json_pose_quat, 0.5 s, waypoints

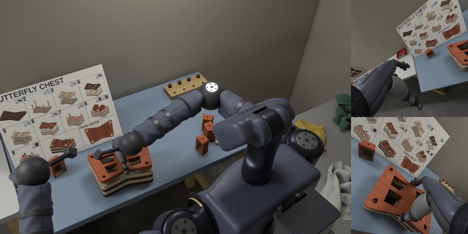R 489 161 99, 1 0 -100, 97 -23 1, 91, tips 15 -4 124, 24 101 125, 6 102 125, -10 43 55, -22 42 50. L 420 450 252, 1 0 -100, -100 -10 -1, 96, tips 15 13 123, 24 -105 124, 6 -106 126, -10 -40 66, -21 -39 59. Base. Camera -297 500 1147, 57 -42 -71, -58 -81 1
{"right": {"position": [0.489, 0.161, 0.099], "rotation": [0.005, 0.783, 0.621, 0.003], "gripper": 0.091, "thumb": [0.015, -0.004, 0.124], "index": [0.024, 0.101, 0.125], "middle": [0.006, 0.102, 0.125], "ring": [-0.010, 0.043, 0.055], "little": [-0.022, 0.042, 0.050]}, "left": {"position": [0.420, 0.450, 0.252], "rotation": [0.002, -0.740, 0.672, -0.002], "gripper": 0.096, "thumb": [0.015, 0.013, 0.123], "index": [0.024, -0.105, 0.124], "middle": [0.006, -0.106, 0.126], "ring": [-0.010, -0.040, 0.066], "little": [-0.021, -0.039, 0.059]}, "base": [0.000, 0.000, 0.000]}

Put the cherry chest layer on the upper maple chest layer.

{"right": {"position": [0.489, 0.161, 0.087], "rotation": [0.005, 0.783, 0.623, 0.003], "gripper": 0.076, "thumb": [0.016, 0.026, 0.124], "index": [0.024, 0.083, 0.127], "middle": [0.005, 0.087, 0.126], "little": [-0.021, 0.041, 0.051]}, "left": {"thumb": [0.015, 0.012, 0.122], "index": [0.024, -0.105, 0.125], "middle": [0.006, -0.106, 0.125]}}
